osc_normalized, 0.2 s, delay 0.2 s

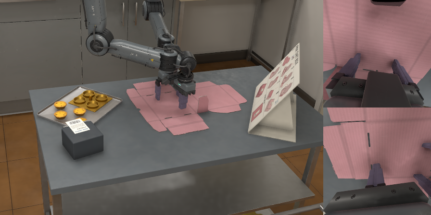R 400 -105 40, 1 0 -100, -87 49 0, 0. L 287 -20 15, 0 0 -100, -61 -79 0, 94. Base. Camera 1051 -1632 1006, -38 77 -51, 88 47 6

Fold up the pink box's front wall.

[-0.072, -0.093, 0.013, 0.002, 0.002, 0.221, 0.99, 0.000, 0.000, 0.000, 0.000, 0.000, 0.000, -1.00, 0.000, 0.000, 0.000]
